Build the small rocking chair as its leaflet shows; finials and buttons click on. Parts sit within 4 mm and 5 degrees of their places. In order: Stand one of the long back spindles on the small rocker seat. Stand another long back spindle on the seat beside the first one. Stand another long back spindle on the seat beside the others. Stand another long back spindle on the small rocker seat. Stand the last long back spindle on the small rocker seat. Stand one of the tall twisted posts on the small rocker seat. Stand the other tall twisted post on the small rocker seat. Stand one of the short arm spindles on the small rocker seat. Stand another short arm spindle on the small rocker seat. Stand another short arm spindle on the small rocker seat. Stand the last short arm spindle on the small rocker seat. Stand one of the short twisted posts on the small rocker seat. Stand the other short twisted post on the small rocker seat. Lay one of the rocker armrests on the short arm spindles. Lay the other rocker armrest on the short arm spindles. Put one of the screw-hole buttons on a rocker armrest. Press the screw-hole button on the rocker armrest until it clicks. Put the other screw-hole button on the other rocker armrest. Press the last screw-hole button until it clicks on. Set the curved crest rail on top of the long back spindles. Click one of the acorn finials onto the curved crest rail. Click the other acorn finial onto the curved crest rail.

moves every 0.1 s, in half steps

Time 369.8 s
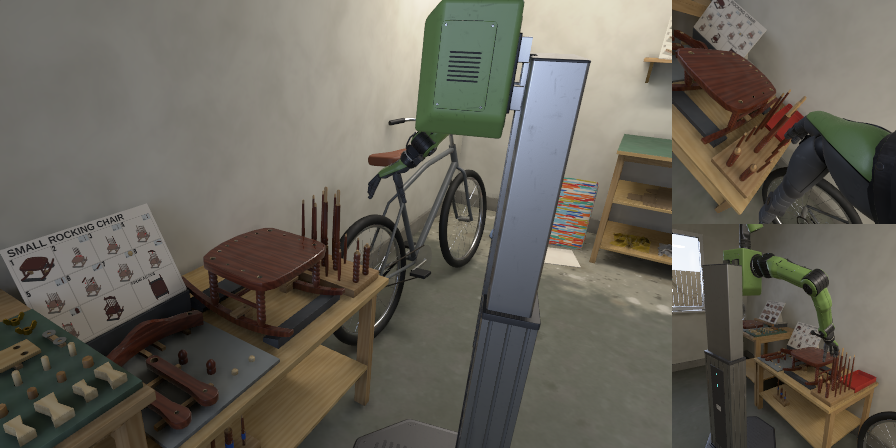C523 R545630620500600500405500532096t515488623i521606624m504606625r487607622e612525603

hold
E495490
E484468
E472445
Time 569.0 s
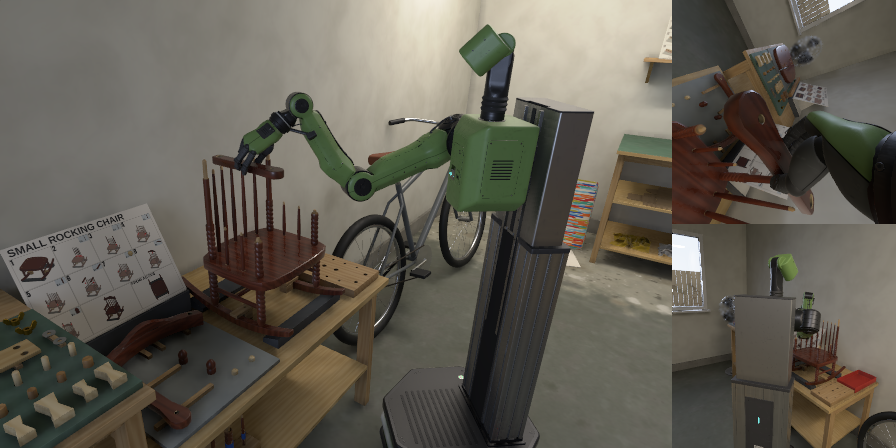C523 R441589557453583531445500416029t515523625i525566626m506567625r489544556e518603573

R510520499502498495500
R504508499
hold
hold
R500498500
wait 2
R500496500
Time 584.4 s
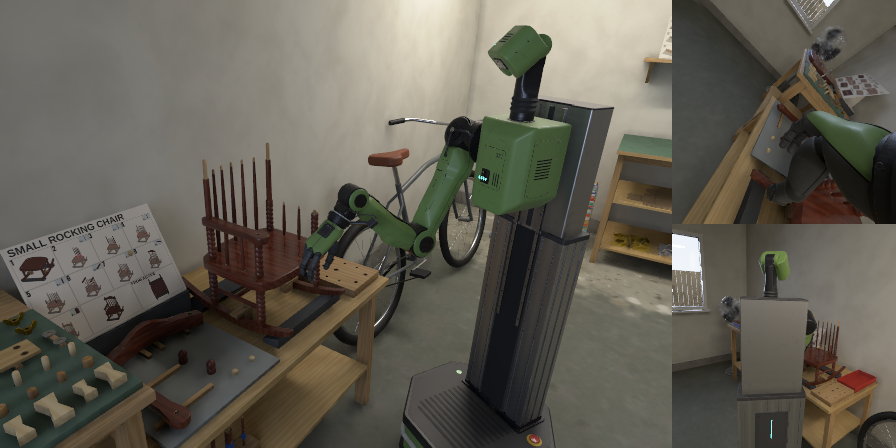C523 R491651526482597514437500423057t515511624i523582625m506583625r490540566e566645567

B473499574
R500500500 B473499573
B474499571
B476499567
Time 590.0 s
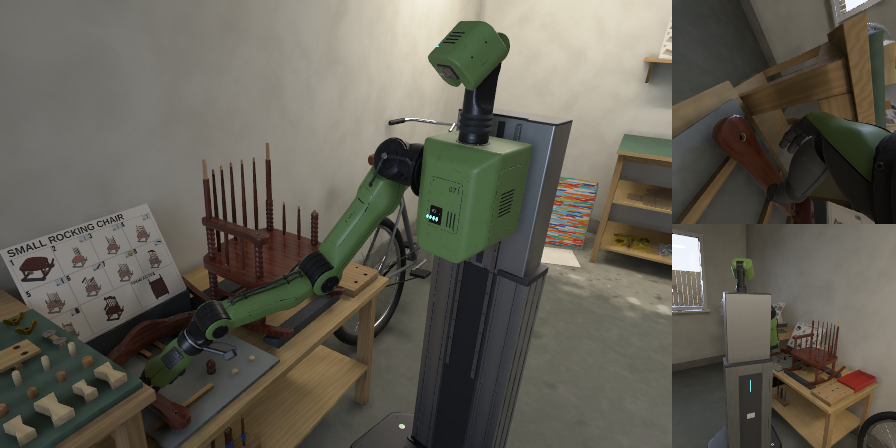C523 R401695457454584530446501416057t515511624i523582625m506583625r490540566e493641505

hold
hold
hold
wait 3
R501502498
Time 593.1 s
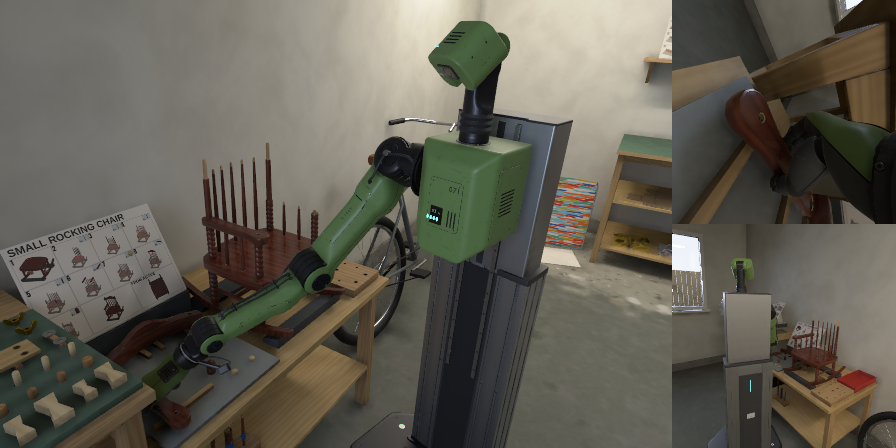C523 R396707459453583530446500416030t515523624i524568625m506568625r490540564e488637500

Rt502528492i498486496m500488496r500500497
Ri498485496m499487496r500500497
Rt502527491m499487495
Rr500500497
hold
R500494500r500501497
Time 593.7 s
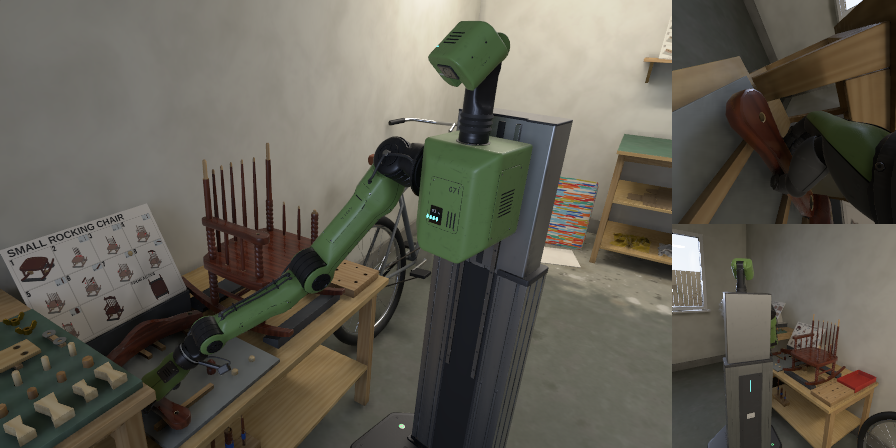C523 R396707459453583530446500416029t515524624i524567625m506567625r490540559e488637500

R500474500
R500450500502502501500
R505430497m500487495r500501499
R509418492
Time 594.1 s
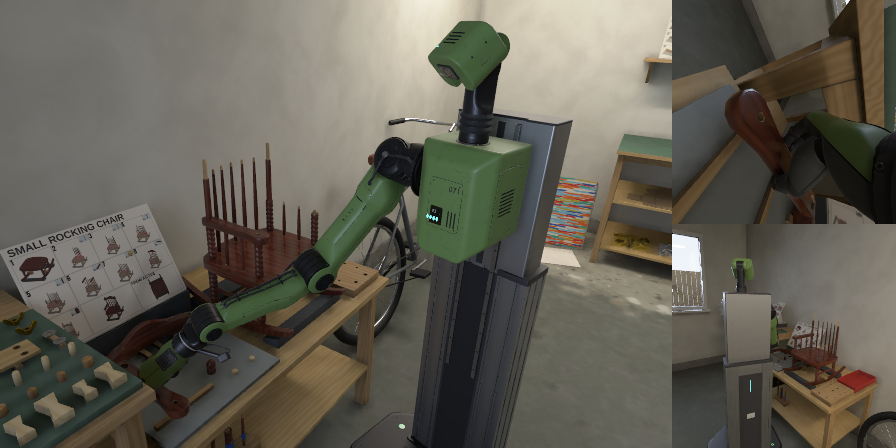C523 R397697459453583531446500416029t515524624i524567625m506567625r490541557e490639504

R518410483502500501500
R525404475502498501500r499501499
R532404466502496501500
R539404460500494500500
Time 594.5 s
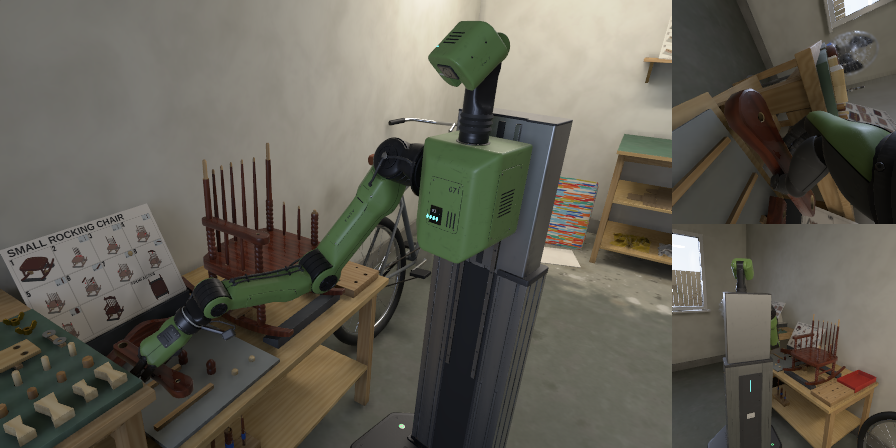C523 R403675453452582530447501415029t515524624i524567625m506567625r489543556e492641506

R542406457501492498500
R542408455501490498500
R544412451500490500500
R544410451500488500500
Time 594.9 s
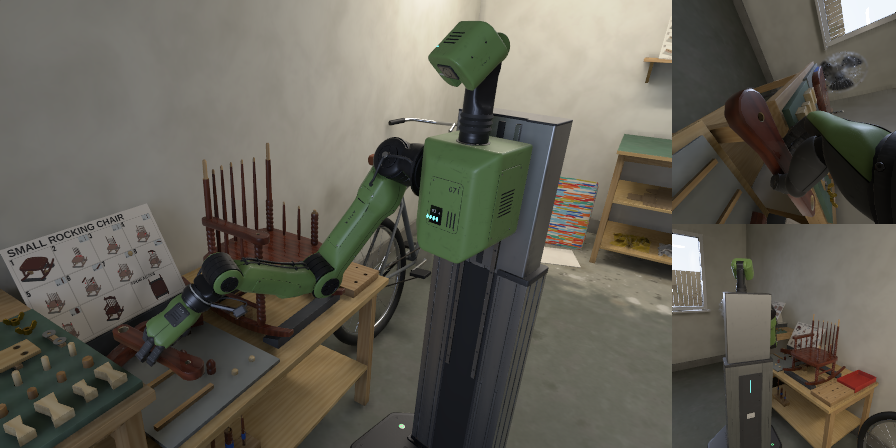C523 R412656443450582527454501411029t515524624i524567625m506567625r489543556e493641501

R546412452500486500500
R546412452499484502500
R547412453499482504500
R547412453499480504500
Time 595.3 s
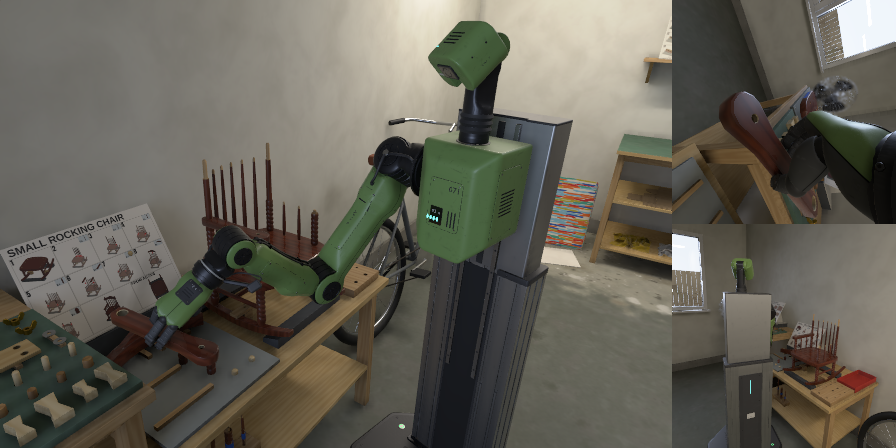C523 R422637433445581520465499406029t515524624i524567625m507567625r489543556e494638491

R547414453498480506500
R546418456497480508500
R539432466497482508500
R527450475498486506500
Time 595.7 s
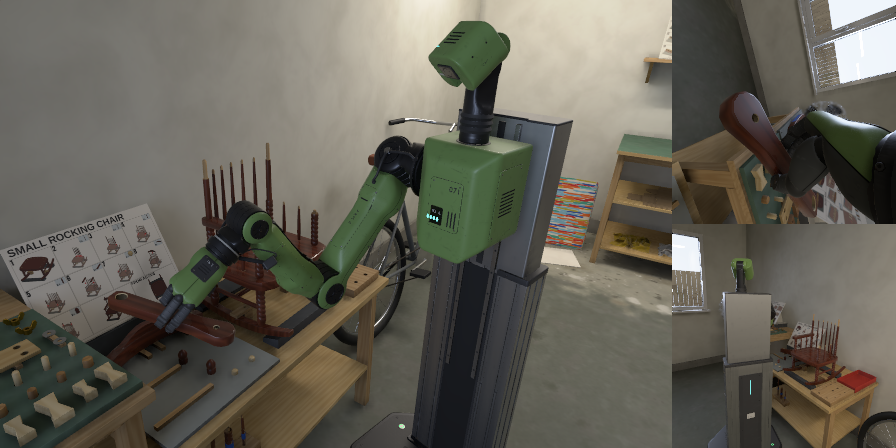C523 R430622425439579511478497403029t515524624i524567625m507567625r489543556e495635480

R515474486
hold
hold
hold
B498500501
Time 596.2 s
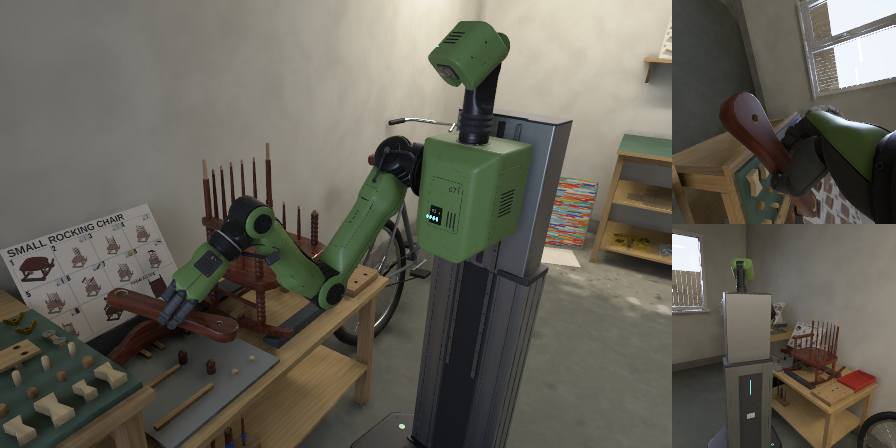C523 R431619423438578509481496402029t515524624i524567625m507567625r489543556e496634478

B493500504
B485500509
R503496503 B477500514
B470499518
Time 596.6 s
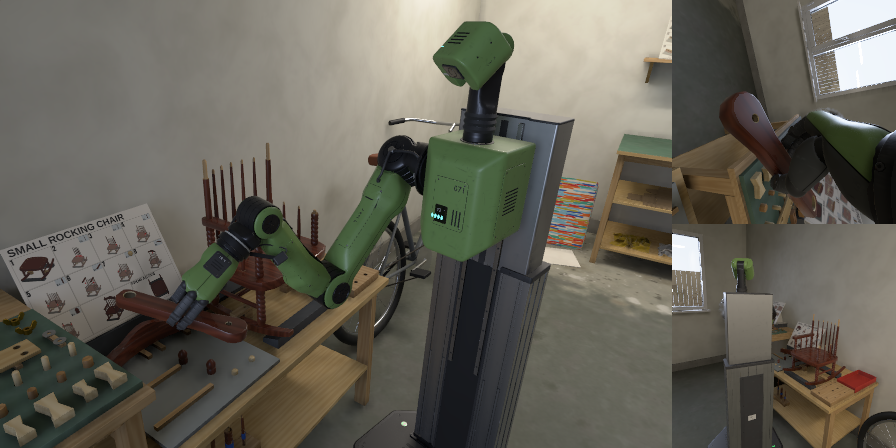C523 R437619424439578508483496402029t515524624i524567625m507567625r489543556e500634480

B463499522
R503498499 B455499525
B449499528
B444498533
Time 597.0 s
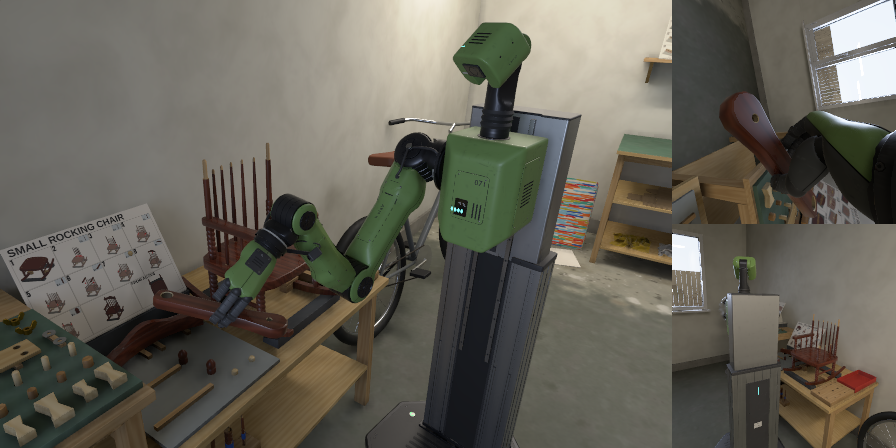C523 R452619426438578504489496401029t515524624i524567625m507567625r489543556e514634487

B440498536
B436498536
B432498538
B429497541
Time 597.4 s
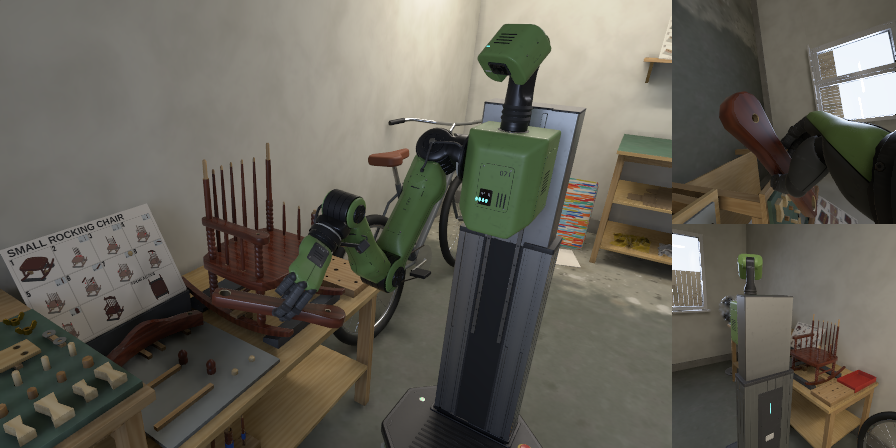C523 R479619432438578497500496400029t515524624i524567625m507567625r489543556e534634500

B428497542
B428497541
B428497540
B430497540
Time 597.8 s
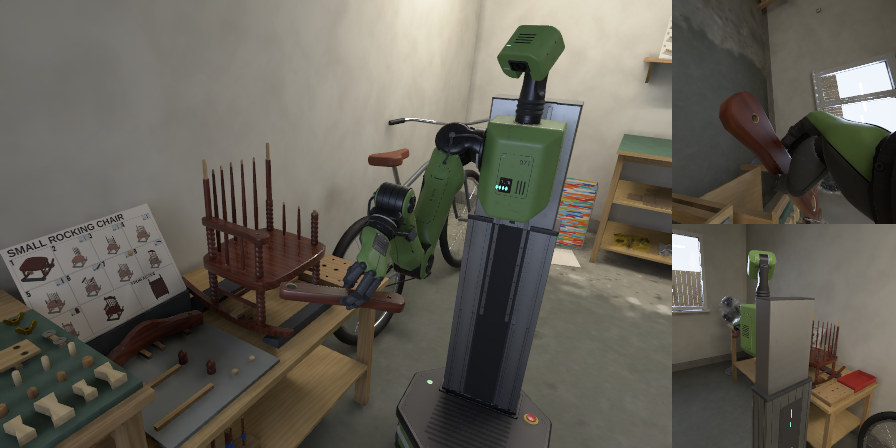C523 R509619443439578489513496401029t515524624i524567625m507567625r489543556e555634517

B431497538
B434498536
B438498534
B443498533
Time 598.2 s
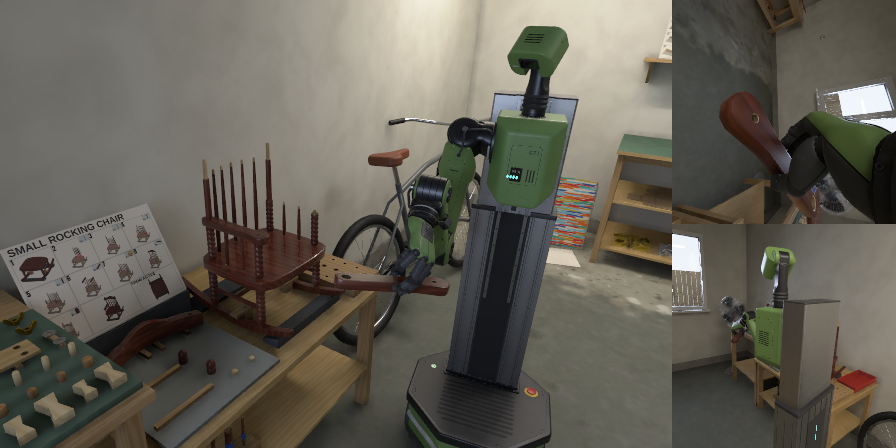C523 R538618458441578481525496403029t515524624i524567625m507567625r489543556e572634535

B449498530
B454498526
B460499522
B467499517
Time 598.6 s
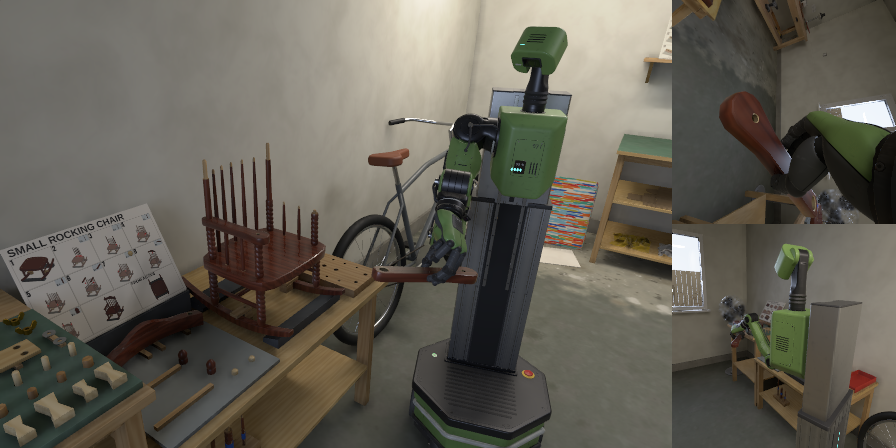C523 R554619468442578477533496406029t515524624i524567625m507567625r489543556e583634549

R497500500 B475499514
B482499510
B490499505
B497499500
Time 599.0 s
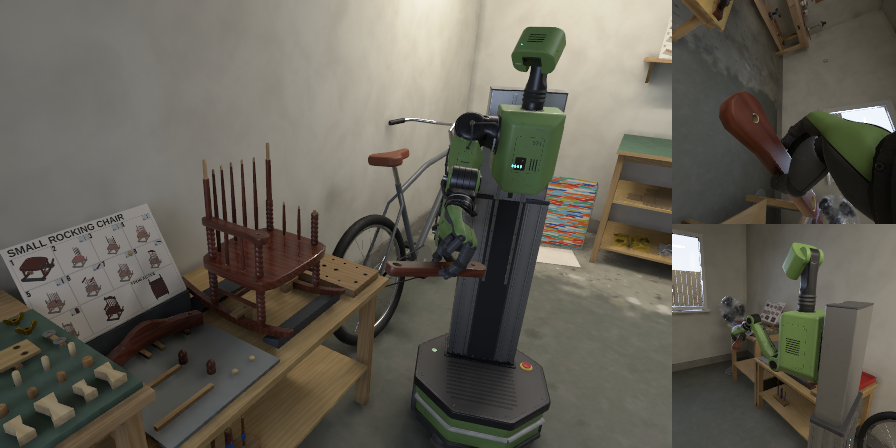C523 R561618475443578475536496407029t515524624i524567625m507567625r489543556e587634555

B500499495
Rt503527491 B500499487
B500499478
B500500469
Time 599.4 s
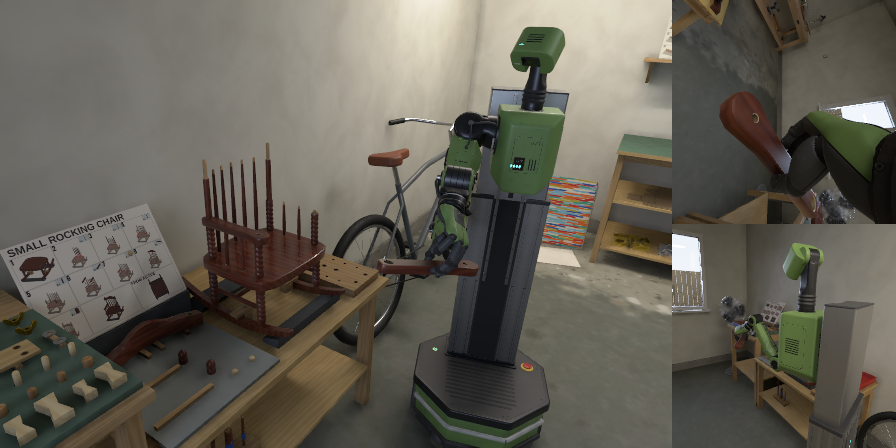C523 R556619478442578477532496405029t516524624i524567625m507567625r489543556e584634558

R500498503 B499500461
B499500454
B499500446
R499498501 B499500439
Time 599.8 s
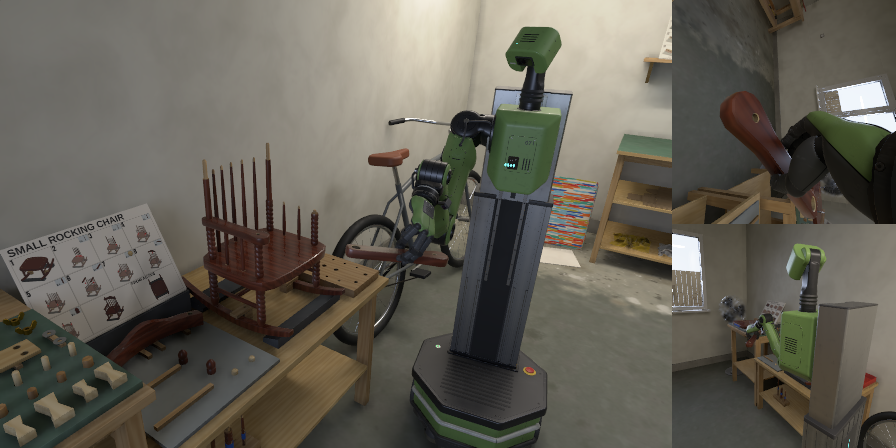C523 R538619493440578485519496402029t516524624i524567625m507567625r489543556e577634567

B498500434
R499500502500500500500 B498500429
B498500425
B498500422
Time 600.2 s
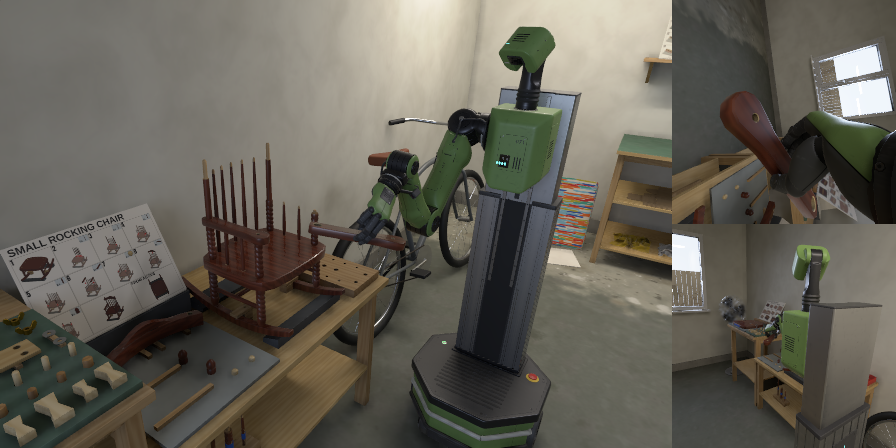C523 R518619515438578497501496400029t516524624i524567625m507567625r489543556e569634584

B498500419
B498499417
B498499416
B498499416
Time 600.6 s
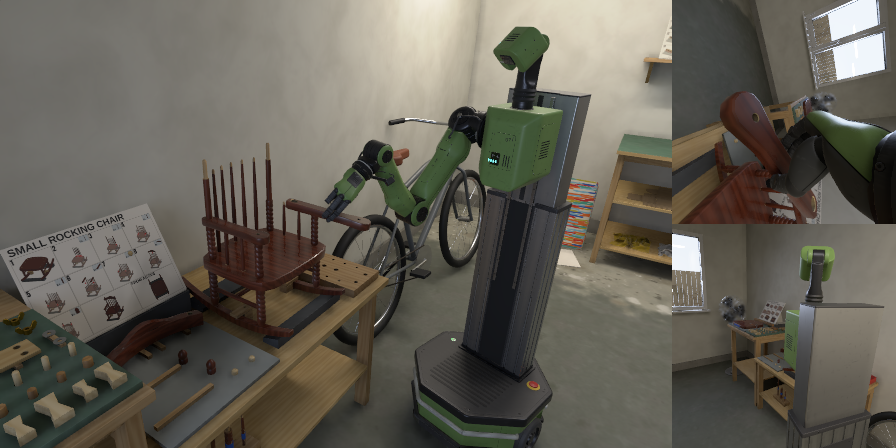C523 R496619556439578514474496404029t516524624i524567625m507567625r489543556e564634606

B497499417
B497499418
B498499421
B498499424
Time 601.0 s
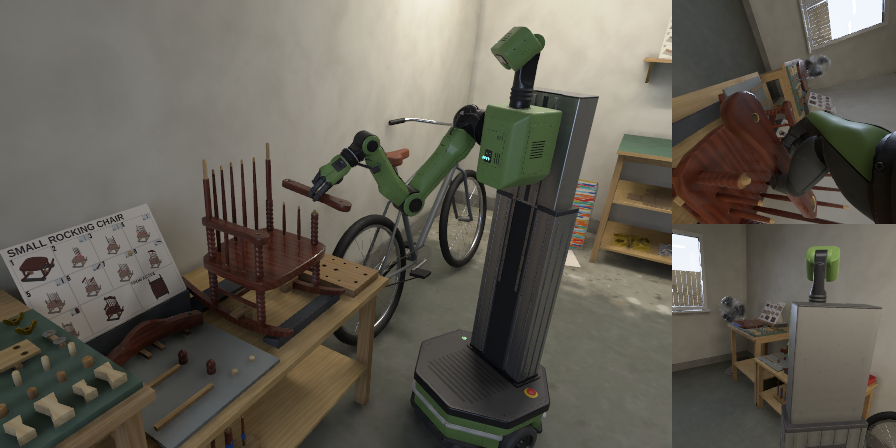C523 R486619595444578528451496413029t516524624i524567625m507567625r489543556e564634627

R500498500 B498499430
B498499434
B498499440
B498499446
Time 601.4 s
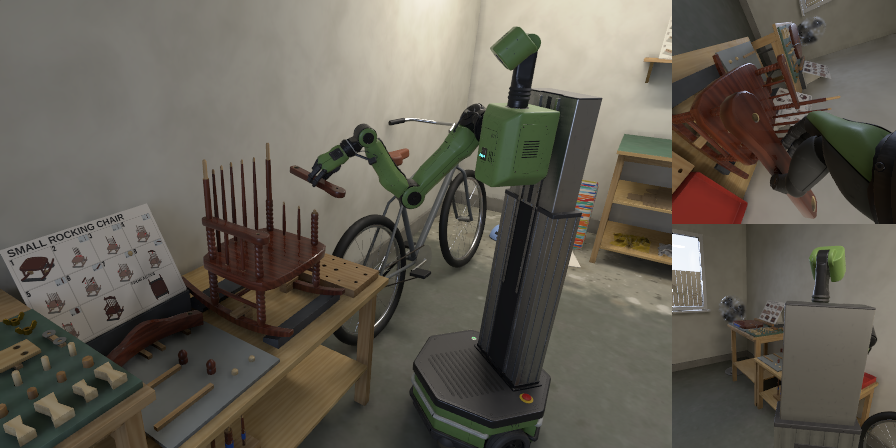C523 R485619625450578537437496423029t516524624i524567625m507567625r489543556e568634644

B498499453
R500500498 B498499461
B499499469
B499499477
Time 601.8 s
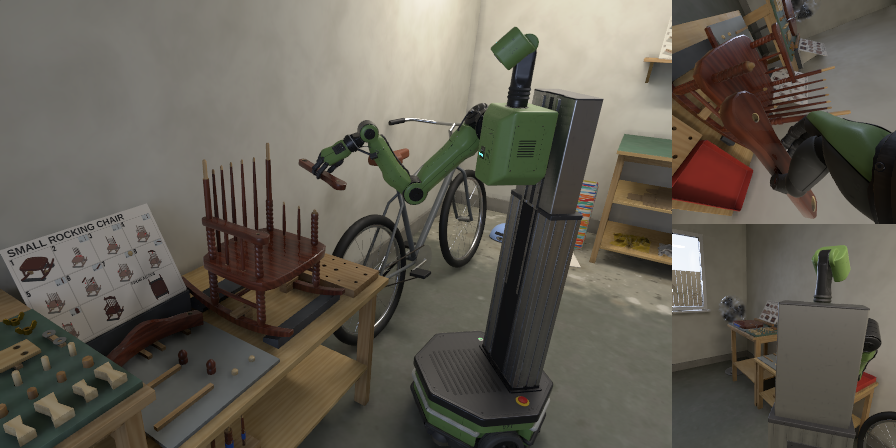C523 R489619649456578544426496433029t516524624i524567625m507567625r489543556e573634654

B499499485
R499498498
R501498497
hold
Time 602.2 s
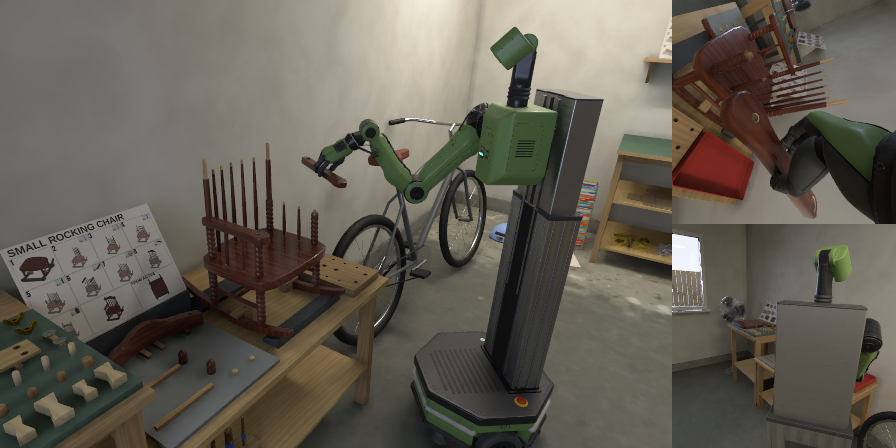C523 R490619653457578545424496435029t516524624i524567625m507567625r489543556e574634656

hold
hold
R493476479499496498500 B500500500
R482452455496490495500
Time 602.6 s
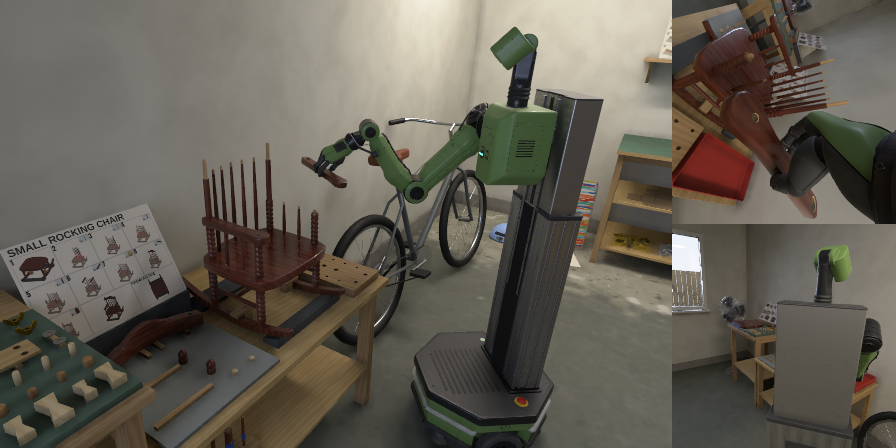C523 R489617651457579544425496434029t516524624i524567625m507567625r489543556e572632655

R474432437496486495500
R471424430495484493500
R470418428497484492500
R472418427498484494500
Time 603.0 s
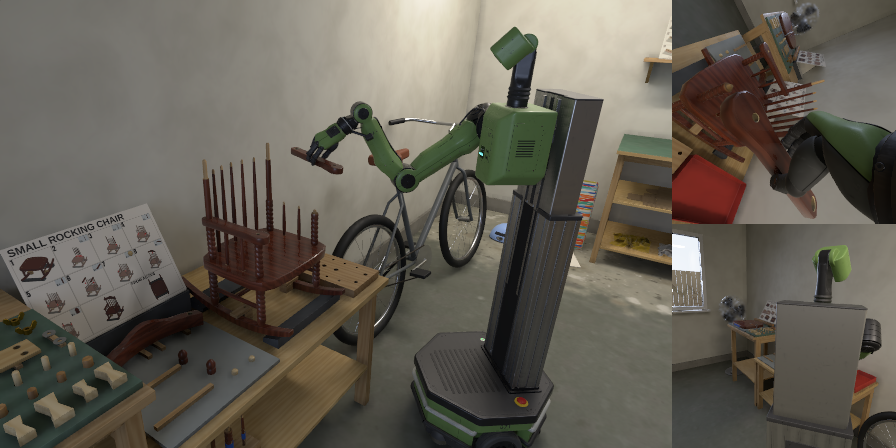C523 R483602637457582537433498426029t516524624i524567625m507567625r489543556e561618645

R474420426497484497500
R473420425497486499500
R473422423499486498500
R470426421499486498500
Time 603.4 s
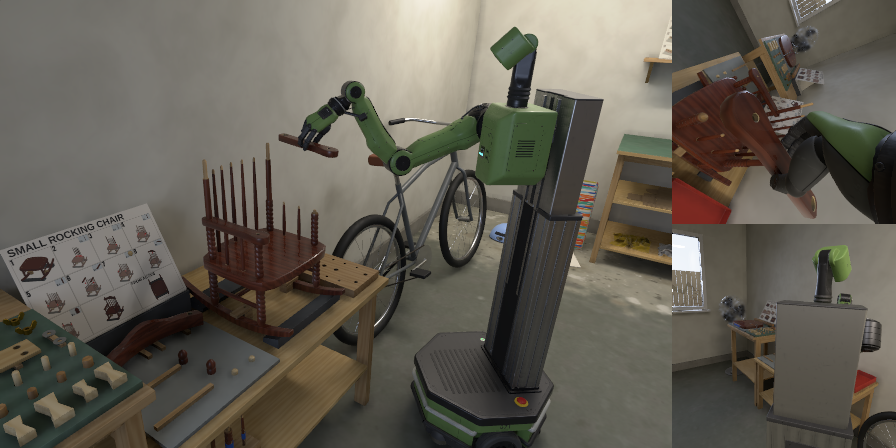C523 R476585621455584532441499419029t516524624i524567625m507567625r489543556e553599636

R464440423500488500500
R459458432501490502500
R462496458503494501500
R469526485
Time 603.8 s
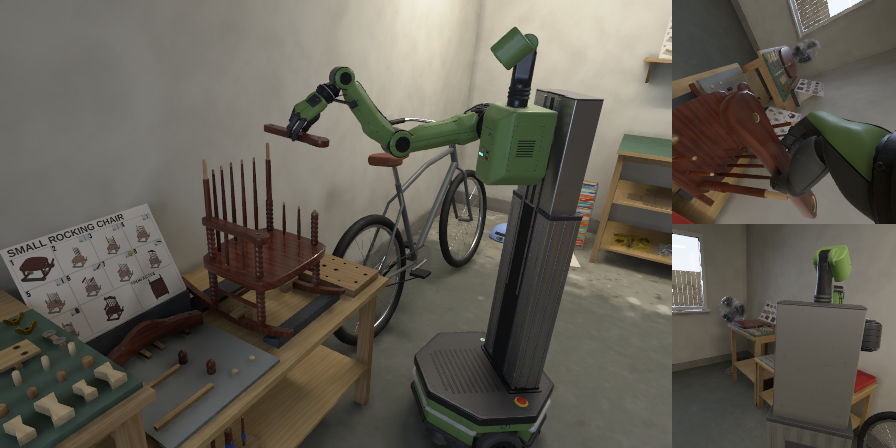C523 R468577608454583530447501415029t516524624i524567625m507567625r489543556e551584631

R483528500
hold
Rt501527492i499486496m499488496
hold
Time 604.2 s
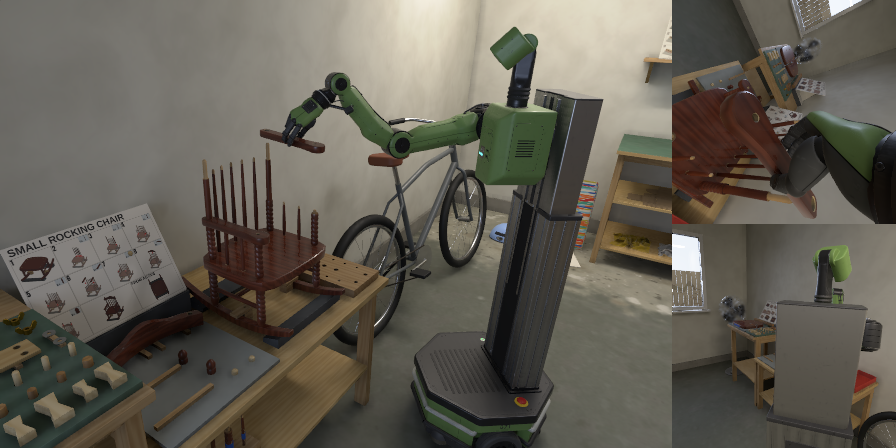C523 R466580608453583530447501415029t516524624i524567625m506567625r489543556e551585631

hold
hold
R501500502
hold
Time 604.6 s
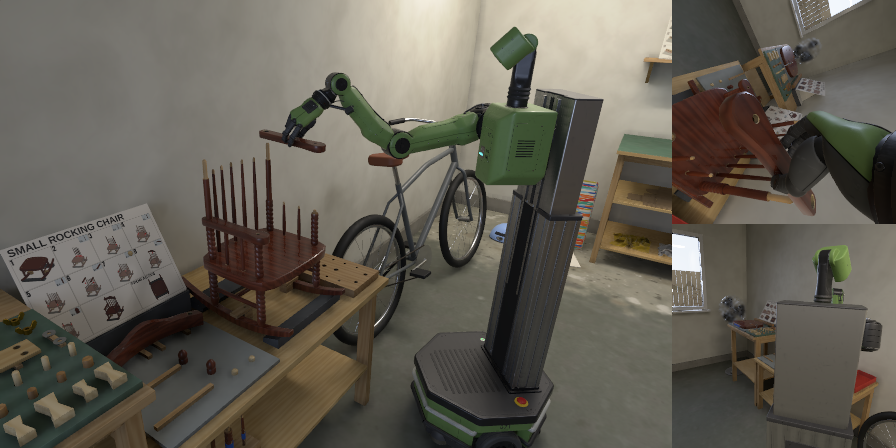C523 R466580608453583530447500415029t515524624i525567625m506568625r489543556e551586631

R501500502
hold
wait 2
R502502499501500496500
R502508499501502491500
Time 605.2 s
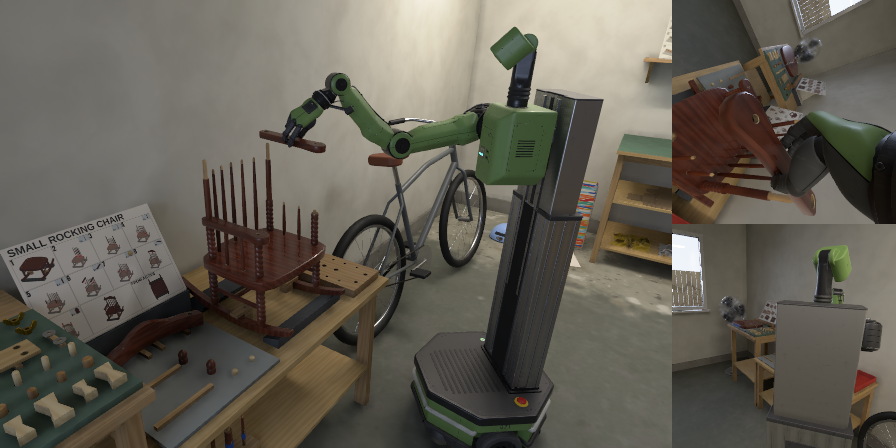C523 R466581608454584530447501415029t515524624i525567625m506568625r489543556e551585631

R502518499499502492500t503527491m499487495
R502528499498502494500
R502538499
R500542500
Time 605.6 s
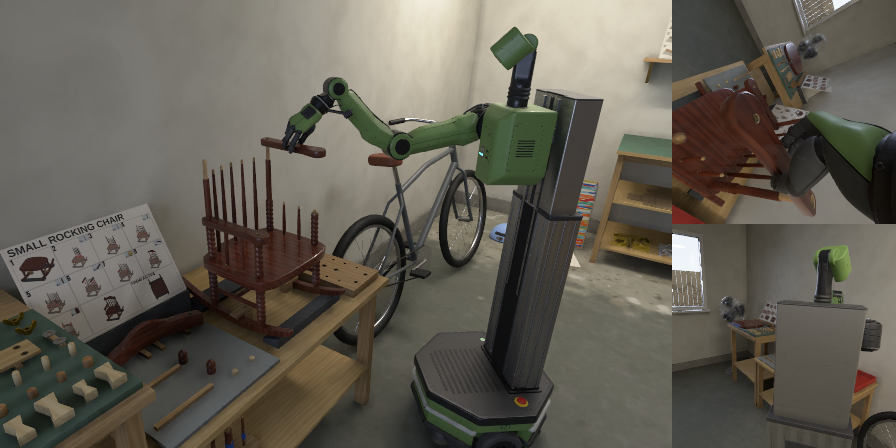C523 R467587608458586530445503416029t515524624i525567625m506568625r489543556e551588631

R500542500498500501500
R501540502
R503540501
R500536500
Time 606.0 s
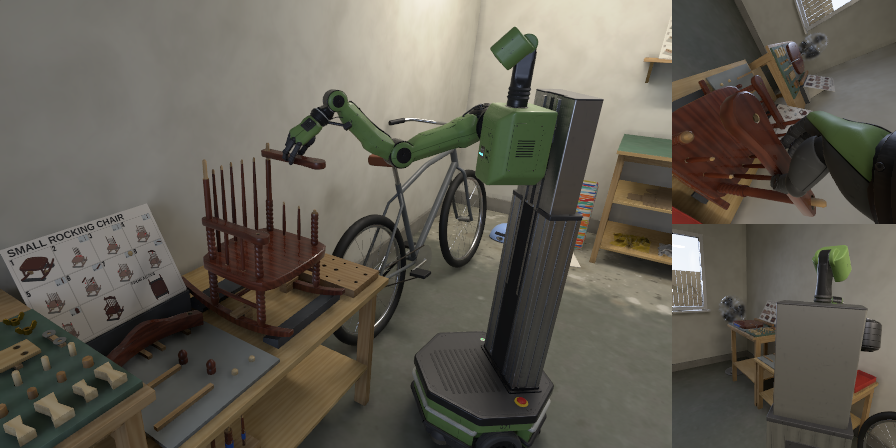C523 R467596608458586529446502416029t515524624i525567625m506568625r489543556e553595631

R500522500
R502506499500500500500
R502498499
hold
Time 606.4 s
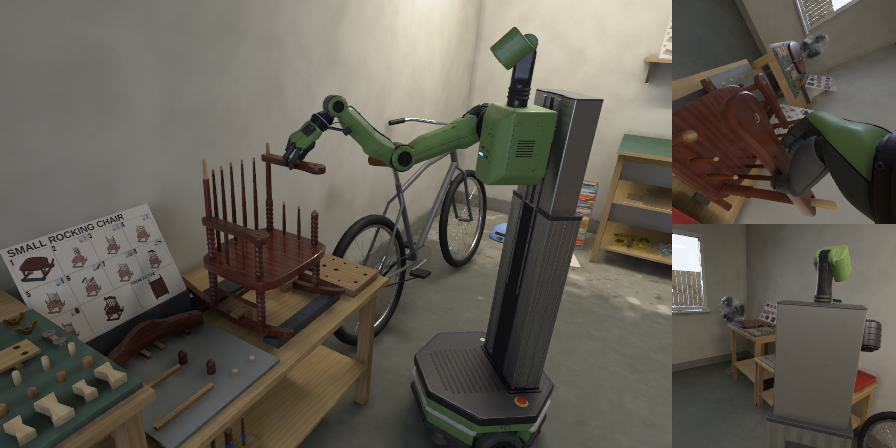C523 R467599608458586529446502416029t515524624i525567625m506568625r489543556e554597631

hold
hold
R500522500499500503500
R500548500
R500562500
